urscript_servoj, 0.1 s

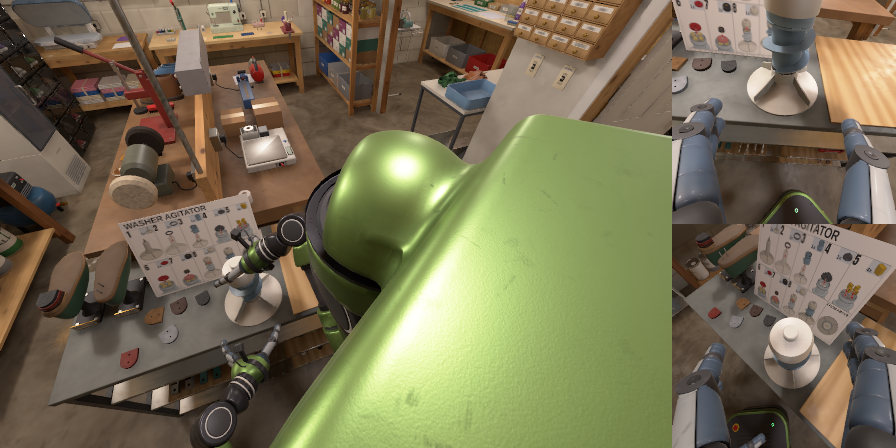R joints 35 -11 140 61 -103 68, 459 -299 312, 74 -2 -67, -2 -100 0, 126, tips 0 -76 145, 12 74 146, -12 74 147. L joints -44 -13 107 56 -53 47, 372 -171 140, 59 -61 -53, -72 -69 0, 126, tips 0 75 146, 12 -74 147, -12 -74 146. Torso joints 707. Base. Head -66 50. Camera 62 -71 909, 26 -59 -76, -91 -41 0
servoj([0.6025, -0.1860, 2.4443, 1.0622, -1.8040, 1.1907]) # right
rq_move(0) # right
set_thumb([0.000, -0.076, 0.145]) # right
set_index([0.012, 0.074, 0.146]) # right
set_middle([-0.012, 0.074, 0.147]) # right
servoj([-0.7730, -0.2276, 1.8626, 0.9796, -0.9271, 0.8239]) # left
rq_move(0) # left
set_thumb([0.000, 0.075, 0.146]) # left
set_index([0.012, -0.074, 0.147]) # left
set_middle([-0.012, -0.074, 0.146]) # left
set_torso([0.707])
set_base([0.000, 0.000, 0.0000])
set_head([-1.1484, 0.8707])

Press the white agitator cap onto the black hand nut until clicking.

servoj([0.6115, -0.1977, 2.4591, 1.0700, -1.8096, 1.1881]) # right
set_thumb([0.000, -0.075, 0.145]) # right
set_index([0.012, 0.074, 0.147]) # right
servoj([-0.7745, -0.2291, 1.8653, 0.9798, -0.9264, 0.8250]) # left
set_base([0.000, 0.000, 0.0005])
